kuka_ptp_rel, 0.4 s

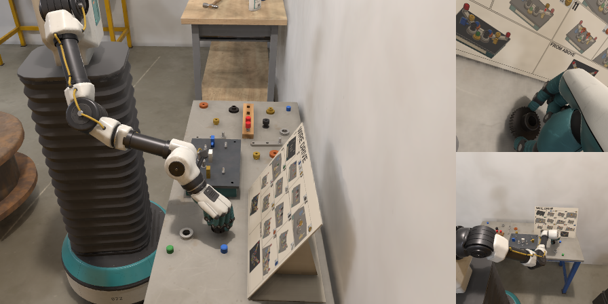R joints 9 41 64 29 -44 20, 439 -603 830, 0 0 -100, 86 -50 0, 23, tips 15 20 124, 16 72 125, 6 43 69, -10 40 61, -21 39 55. Torso joints 443. Base. Camera 394 -1489 1696, 7 82 -57, 100 -8 0

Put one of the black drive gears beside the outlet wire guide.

PTP_REL {A1 -5.71, A2 8.98, A3 13.82, A4 4.50, A5 -7.71, A6 8.25}
GRIP(8.0)
SET_middle({middle_x 0.0, middle_y 0.1, middle_z -2.9})
SET_ring({ring_x 0.1, ring_y 0.4, ring_z -3.1})
SET_little({little_x -0.6, little_y 0.3, little_z -2.4})
